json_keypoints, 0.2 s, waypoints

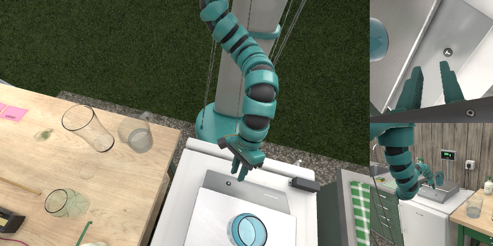R 690 64 120, 50 1 -86, -65 -66 -39, 25. Camera 895 -24 743, -47 -20 -86, -31 95 -5
{"arm": {"points": [629.7, 61.8, 223.5, 704.7, 78.4, 128.5, 675.6, 48.8, 111.1]}}

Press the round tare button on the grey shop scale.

{"arm": {"points": [627.8, 53.6, 192.8, 694.6, 62.0, 93.0, 681.7, 48.8, 85.2]}}
